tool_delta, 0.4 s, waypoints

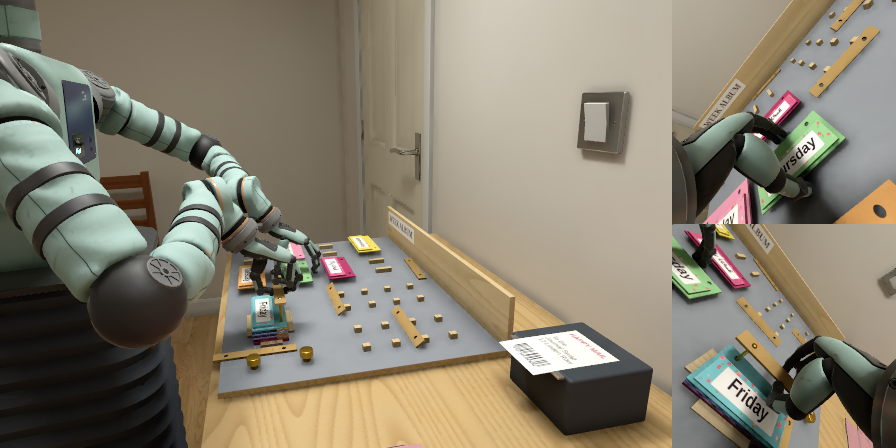R -111 323 720, 3 100 -5, 98 -2 18, 5, tips 15 25 90, 15 51 92, 4 34 54. L -103 363 946, 0 100 0, -98 0 -18, 67, tips 13 1 104, 18 -79 105, 3 -79 105. Base. Camera 392, -1 27 96, 100 4 0

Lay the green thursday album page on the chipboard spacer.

R501500516500500500495t500505498i501495497m500500500 L500500500500500500489t500494500i500506500m500505500 B500500500
